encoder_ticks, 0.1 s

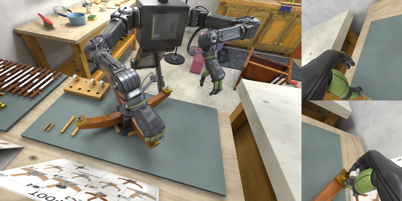R joints 78 34 -66 57 80 -60 -12, 681 -234 929, 5 2 -100, 87 50 5, 6, tips 16 33 124, 15 63 125, 7 45 62, -11 43 56, -22 42 51. L joints 96 32 -95 111 57 -90 95, 499 102 944, 0 0 -100, -97 -26 0, 56, tips 15 -12 125, 24 -82 125, 7 -83 125, -10 -40 66, -21 -39 59. Torso joints 368. Base. Camera 922 -345 1385, -65 24 -72, 28 96 7
2941,2438,1293,2700,2955,1370,1916,6,16,33,124,15,63,125,7,45,62,-11,43,56,-22,42,51,3142,2415,970,3316,2700,1027,3127,56,15,-12,125,24,-82,125,7,-83,125,-10,-40,66,-21,-39,59,368,0,0,2048

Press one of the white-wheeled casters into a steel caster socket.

2923,2431,1290,2684,2953,1382,1905,0,17,52,118,18,43,118,7,45,62,-11,44,55,-21,41,51,3141,2413,969,3309,2701,1029,3123,56,15,-12,125,24,-83,125,7,-83,125,-10,-40,66,-22,-39,59,368,0,0,2048
